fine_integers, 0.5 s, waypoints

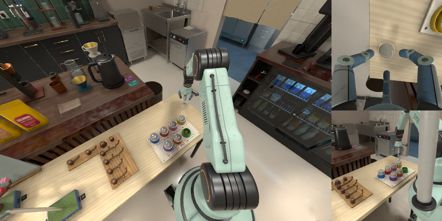R 498 -312 77, 0 -1 -100, 29 96 -1, 65, tips 0 -41 147, 35 20 147, -35 20 146. Base. Camera 35 169 754, 52 -34 -78, -54 -84 0
49750,-31198,7740,4671,31053,-136,6542,0,-4101,14659,3513,2002,14684,-3539,2008,14629,0,0,0

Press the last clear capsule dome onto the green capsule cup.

49903,-31242,3723,4531,31064,-144,4760,0,-3137,14663,2584,1514,14685,-2810,1634,14632,-42,-4,0
